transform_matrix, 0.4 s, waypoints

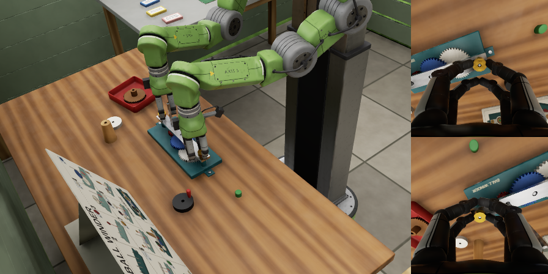R 465 -102 920, 0 0 -100, 37 93 0, 0, tips 18 -9 143, 18 4 141, -18 19 146, -18 -18 146. L 496 115 920, 0 0 -100, 33 94 0, 20, tips 20 17 147, 18 -18 146, -18 -6 143, -18 6 143. Base. Camera 903 921 1780, -36 -65 -67, -83 56 -10
right matrix: -0.928 0.371 0.000 0.465 0.371 0.928 0.000 -0.102 0.000 0.000 -1.000 0.920; gripper: 0.000; thumb: 0.018 -0.009 0.143; index: 0.018 0.004 0.141; middle: -0.018 0.019 0.146; ring: -0.018 -0.018 0.146
left matrix: -0.945 0.328 -0.001 0.496 0.328 0.945 -0.001 0.115 0.001 -0.002 -1.000 0.920; gripper: 0.020; thumb: 0.020 0.017 0.147; index: 0.018 -0.018 0.146; middle: -0.018 -0.006 0.143; ring: -0.018 0.006 0.143
base: 0.000 0.000 0.000

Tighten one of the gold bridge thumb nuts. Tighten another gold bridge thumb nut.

right matrix: -0.928 0.372 0.000 0.466 0.372 0.928 -0.001 -0.102 0.000 -0.001 -1.000 0.934; gripper: 0.032; thumb: 0.018 -0.024 0.146; index: 0.018 0.024 0.146; middle: -0.018 0.023 0.146; ring: -0.018 -0.024 0.147
left matrix: -0.946 0.324 0.001 0.497 0.324 0.946 -0.003 0.114 -0.001 -0.002 -1.000 0.935; gripper: 0.027; thumb: 0.020 0.023 0.147; index: 0.018 -0.023 0.146; middle: -0.018 -0.012 0.143; ring: -0.018 0.012 0.143
